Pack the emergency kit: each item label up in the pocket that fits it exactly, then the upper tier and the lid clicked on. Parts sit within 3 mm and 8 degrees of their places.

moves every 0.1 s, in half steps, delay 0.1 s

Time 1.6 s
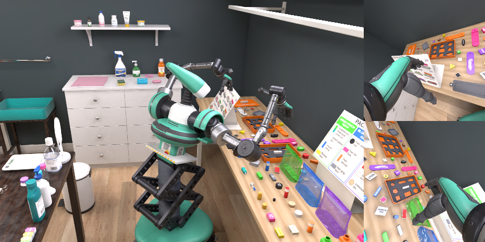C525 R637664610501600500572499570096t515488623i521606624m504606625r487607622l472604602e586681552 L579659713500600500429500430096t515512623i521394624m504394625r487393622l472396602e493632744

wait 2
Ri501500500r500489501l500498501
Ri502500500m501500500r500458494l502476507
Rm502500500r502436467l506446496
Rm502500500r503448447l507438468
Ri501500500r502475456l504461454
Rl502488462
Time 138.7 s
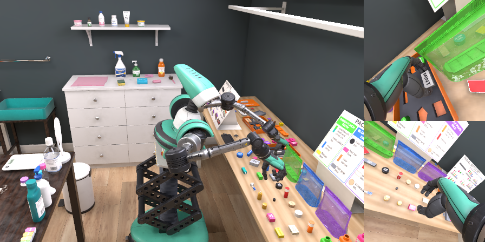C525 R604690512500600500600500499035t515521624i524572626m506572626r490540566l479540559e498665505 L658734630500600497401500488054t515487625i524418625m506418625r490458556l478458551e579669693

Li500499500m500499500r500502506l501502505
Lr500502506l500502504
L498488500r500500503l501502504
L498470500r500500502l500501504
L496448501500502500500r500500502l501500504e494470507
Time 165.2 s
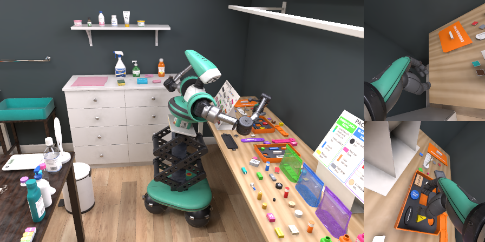C525 R645716737499600500504500600044t515518624i524576626m506576625r490541563l479539556e600693648 L565691883500600500413500450022t515471625i524435626m507434625r490460566l479461559e480692849

R529498379498568500500l500500502e434486414
R531498380498568500500r500500501e434482424
R531500380498568500500
R531500380498568500500
R529500379498566500500
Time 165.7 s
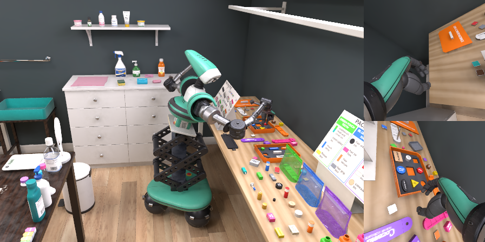C525 R652715706499600500559500581043t515518624i524576626m506576625r490540566l479539559e584689627 L565691883500600500413500450022t515471625i524435626m507434625r490460566l479461559e480692849

R529500379498566500500
R531500378498568500500
R531500380498568500500
R531500380498568500500
R531500380498568500500
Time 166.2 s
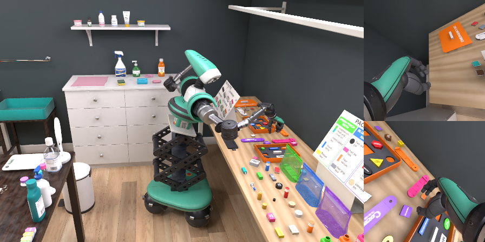C525 R660715676499600500594500534043t515518624i524576626m506576625r490540566l479539559e571685617 L565691883500600500413500450022t515471625i524435626m507434625r490460566l479461559e480692849

R531500380498568500500
R531500380498568500500e495490497
R531500378498568501500
R531498378498568500500
R531498380498568500500
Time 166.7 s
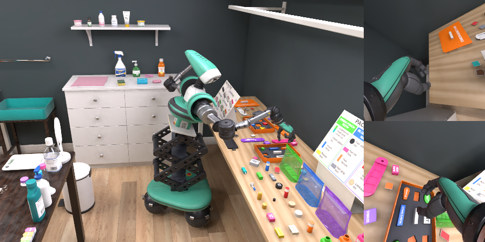C525 R668715645500600501597501475043t515518624i524576626m506576625r490540566l479539559e568683616 L565691883500600500413500450022t515471625i524435626m507434625r490460566l479461559e480692849

R530500382498568500500
R530500382496568501500
R530502384496568501500
R531502388498564500500
R528506400498558500500
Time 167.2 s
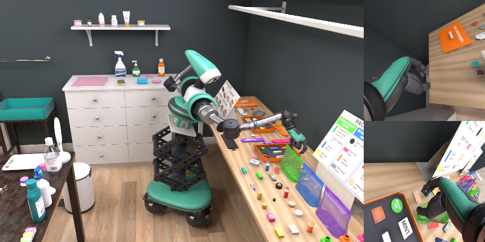C525 R676715614500600501566501425043t515518624i524576626m506576625r490540566l479539559e576684620 L565691883500600500413500450022t515471625i524435626m507434625r490460566l479461559e480692849

R522510415498548500500e556490542
R517518438498536500500
R512526460496524499500
R507534481498514501500
R504532493
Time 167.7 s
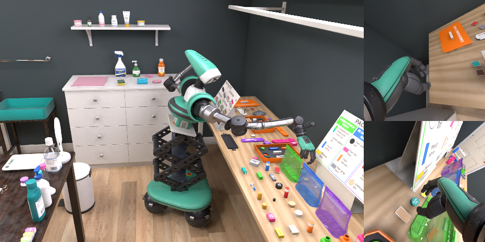C525 R681719595500600501532501405043t515518624i524576626m506576625r490540566l479539559e588683629 L565691883500600500413500450022t515471625i524435626m507434625r490460566l479461559e480692849

R502522500
R500510502
R500502502
hold
hold
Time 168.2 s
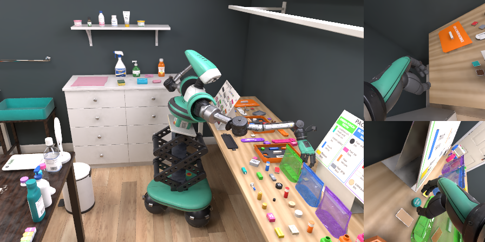C525 R681723594500600500530500405043t515518624i524576626m506576625r490540566l479539559e589685631 L565691883500600500413500450022t515471625i524435626m507434625r490460566l479461559e480692849

R500510500t500499501m500501501
R499520498t500499501
R497534497t500499500m500501500
R497540497
R497540497
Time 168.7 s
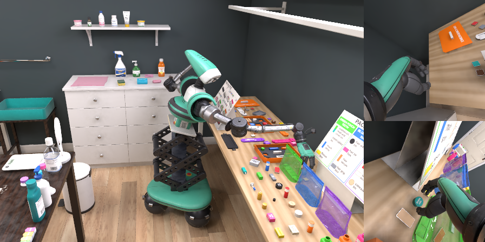C525 R681728593499600500530500405045t515517625i524576626m506577625r490540566l479539559e589686630 L565691883500600500413500450022t515471625i524435626m507434625r490460566l479461559e480692849

R499534498
R500524500
R500516502
hold
R498502500
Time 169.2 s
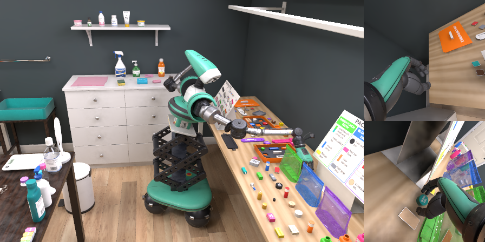C525 R681735593500600500530500405045t515516624i524576626m506577625r490540566l479539559e588689630 L565691883500600500413500450022t515471625i524435626m507434625r490460566l479461559e480692849

R500500500
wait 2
Rt500506500i500494500m500495500
Rt500511500i500488500m500489500
Rt500512500i500488500m500488500
Rt500509500i500494500m500495500
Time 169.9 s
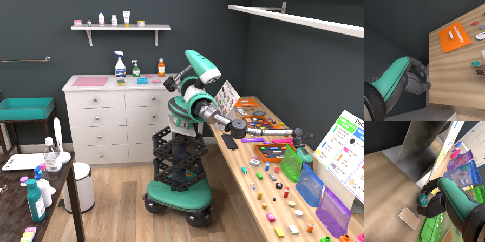C525 R681736593500600500530500405036t515521624i524571626m506572625r490540566l479539559e588689630 L565691883500600500413500450022t515471625i524435626m507434625r490460566l479461559e480692849

Rt500502499i500499499m500499499
Rt501507498i499497499m500497499r500500498l500501499
Rt501512496i499494498m500494497r500500497l501500497
Rt501514496i499493498
R500488500t501514497i499492498m500492498r500500497l501501497
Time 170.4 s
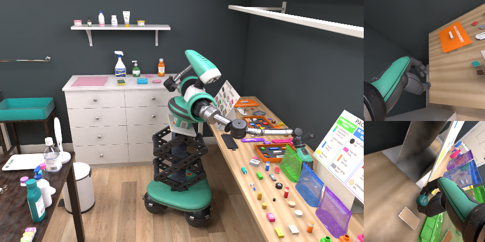C525 R681736593500600500530500405028t515525624i524567626m506569625r490540565l479539558e588689630 L565691883500600500413500450022t515471625i524435626m507434625r490460566l479461559e480692849

R500468500t501512498i499493499m500493499r500500497l501500497
R500442502t501509498i499495499m500494499
R496420507499496498500t501510498r500500497l500500498
R491418529499484498500m500495498l500500498
R482432559499466498500r500500497e453480456
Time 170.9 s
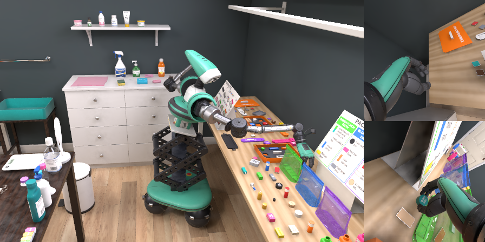C525 R680726594500600500531500405028t515524624i524566626m506568626r491540560l479539554e588686629 L565691883500600500413500450022t515471625i524435626m507434625r490460566l479461559e480692849

R474456590498448500500t501512498i499494499m500494498r500501497l500501498
R465478613496436499500t501513497i499494498
R462492623496432499500t501515496i499493498m500493497r499501499
R461498626496430499500r499501499l500501499
R461500626498428500500
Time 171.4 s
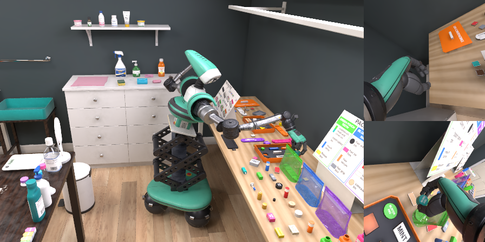C525 R674715616503600496568495427027t515525624i524566625m506568625r490541557l479540552e573684618 L565691883500600500413500450022t515471625i524435626m507434625r490460566l479461559e480692849

R461502626496428499500r500502499
R461502626496430501500
R463502627496430501500
R466500625496428501500
R472500625494428501500
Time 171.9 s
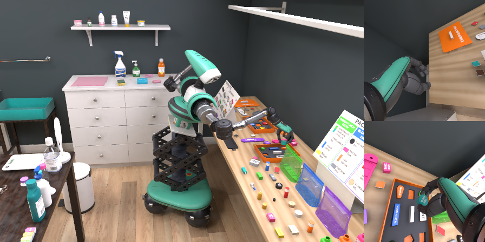C525 R664715647507600493598492479027t515525624i524566625m506568625r490543556l478541551e563682614 L565691883500600500413500450022t515471625i524435626m507434625r490460566l479461559e480692849

R483500623491430502500e526504510
R495502622491430502500
R508500619491430502500
R515502617491430504500
R519500618491430504500
